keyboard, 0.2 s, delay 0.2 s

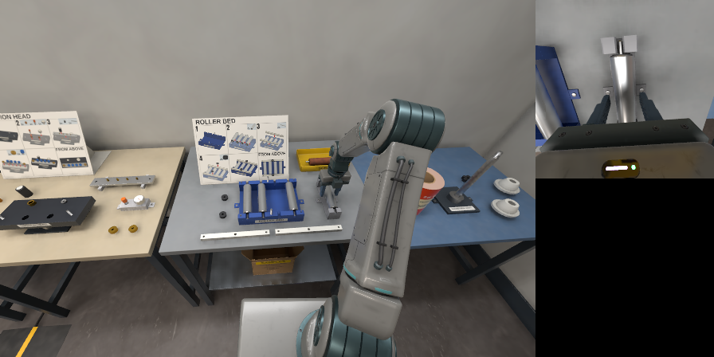R 261 675 579, 0 100 0, 100 0 8, 52. Base. Camera 726, 0 71 70, 100 0 0

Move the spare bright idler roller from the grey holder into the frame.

> f2
